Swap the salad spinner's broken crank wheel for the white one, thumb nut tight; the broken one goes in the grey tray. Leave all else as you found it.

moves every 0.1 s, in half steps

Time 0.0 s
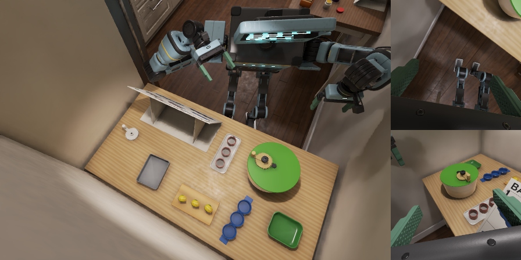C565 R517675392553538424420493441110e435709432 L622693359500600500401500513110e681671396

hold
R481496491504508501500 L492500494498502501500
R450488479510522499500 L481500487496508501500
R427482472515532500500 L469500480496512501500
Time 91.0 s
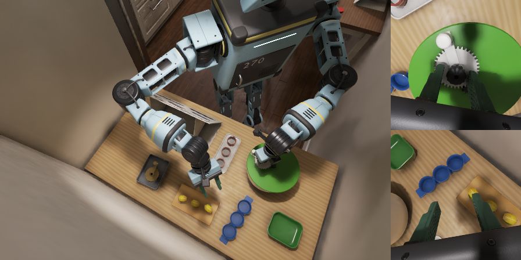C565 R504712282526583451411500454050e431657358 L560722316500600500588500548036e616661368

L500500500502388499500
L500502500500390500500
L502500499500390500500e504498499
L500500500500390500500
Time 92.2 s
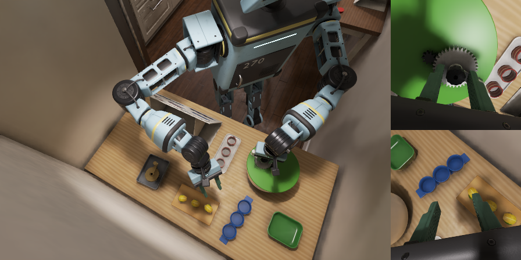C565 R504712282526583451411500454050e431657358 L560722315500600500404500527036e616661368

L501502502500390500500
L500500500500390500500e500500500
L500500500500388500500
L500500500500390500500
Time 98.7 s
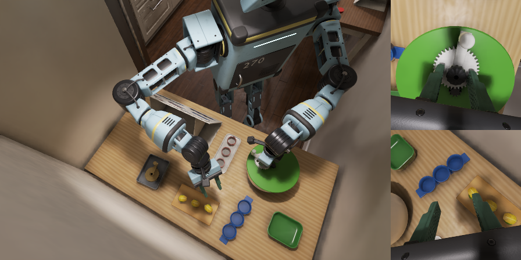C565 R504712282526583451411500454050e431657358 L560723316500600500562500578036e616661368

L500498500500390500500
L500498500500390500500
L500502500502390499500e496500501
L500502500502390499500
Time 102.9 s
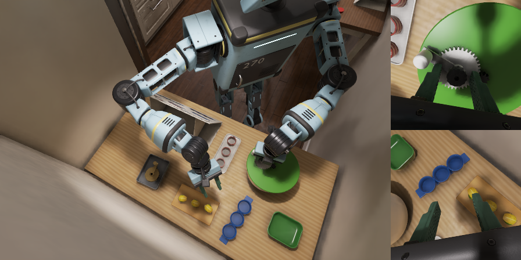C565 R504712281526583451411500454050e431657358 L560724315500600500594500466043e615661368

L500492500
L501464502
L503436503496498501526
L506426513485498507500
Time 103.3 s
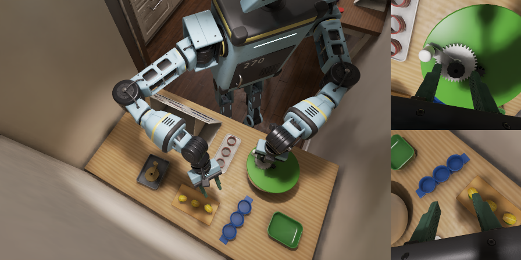C565 R504712281526583451411500454050e431657358 L560716316500600499594500466048e617657368

L509432524474500512500
L514438531469500514500
L515444535467500514500e589466517
L513448536465500515500e582468522
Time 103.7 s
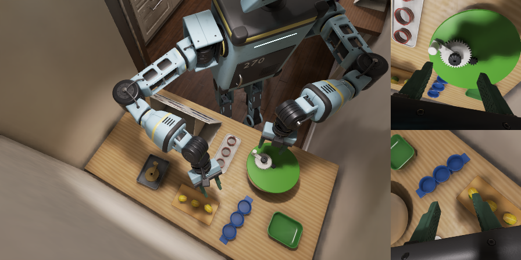C565 R504712282526583451411500453050e431657358 L562703322491597477594501466069e636649370

L513448536465500515500
L513446536467500514500
L512452534469502514500
L509468522479502508500
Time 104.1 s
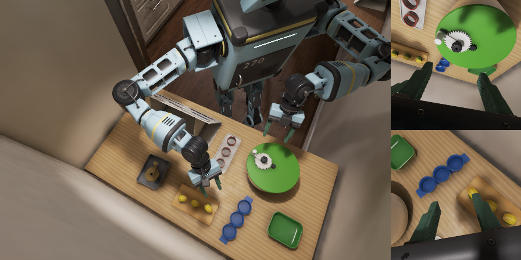C565 R504712282526583451411500454050e431657358 L565691329481586453594502466069e650645376

L502488508493500504500
hold
hold
hold
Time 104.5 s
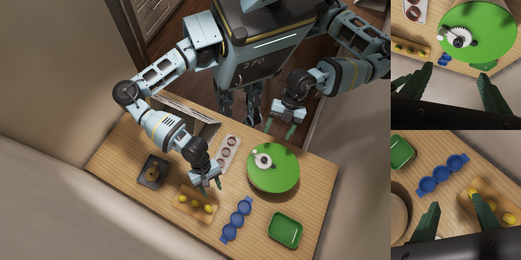C565 R504712282526583451411500454050e431657358 L566690330479584450594503466069e652645377

hold
hold
hold
hold
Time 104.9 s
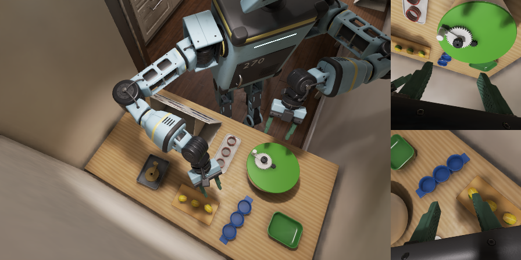C565 R504712282526583451411500454050e431657358 L566690330479584450594503466069e652645377

hold
hold
hold
hold
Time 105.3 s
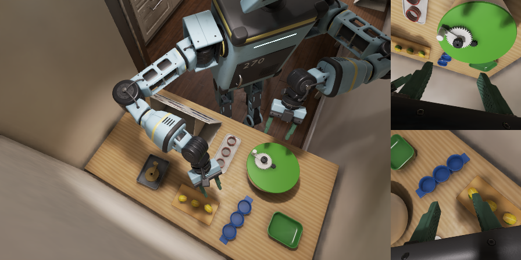C565 R504712282526583451411500454050e431657358 L566690330479584450594503466069e652645377

done
